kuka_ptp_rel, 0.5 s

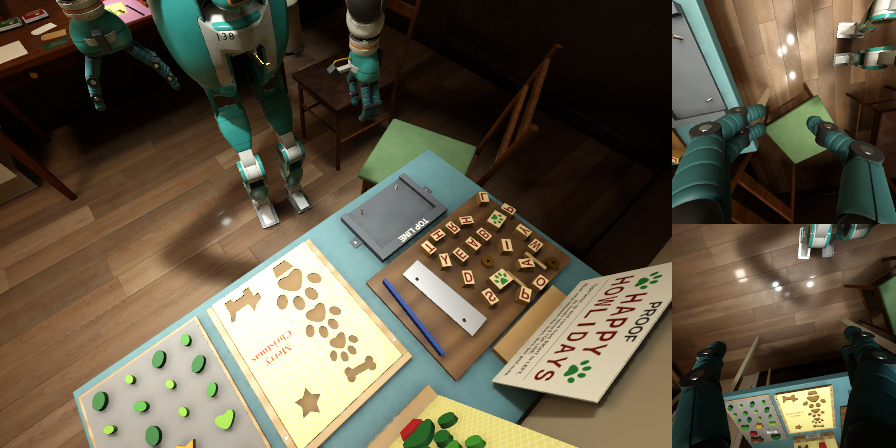R joints 114 91 -90 121 111 -86 -38, 371 -290 265, 0 0 -100, 0 100 0, 126, tips 0 -75 146, 12 74 147, -12 74 147. L joints 106 50 -98 83 -73 74 -135, 531 156 153, 0 0 -100, -100 9 0, 45, tips 0 34 146, 12 -28 146, -12 -28 146. Torso joints 477. Base. Camera 1080 -201 664, -48 24 -85, 48 88 -3

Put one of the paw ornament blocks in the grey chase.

R: PTP_REL {A1 -0.29, A2 -0.50, A3 -0.18, A4 -0.85, A5 -0.11, A6 0.11, A7 -0.46}
L: PTP_REL {A1 -0.30, A2 -0.64, A3 0.03, A4 -1.25, A5 0.16, A6 0.15, A7 -0.66}
L: GRIP(39.9)
L: SET_thumb({thumb_x 0.0, thumb_y -2.5, thumb_z 1.2})
L: SET_index({index_x 0.0, index_y -4.1, index_z 1.1})
L: SET_middle({middle_x 0.0, middle_y -4.1, middle_z 1.1})
SET_base({forward 13.2, left -2.4, turn_left 0.32})
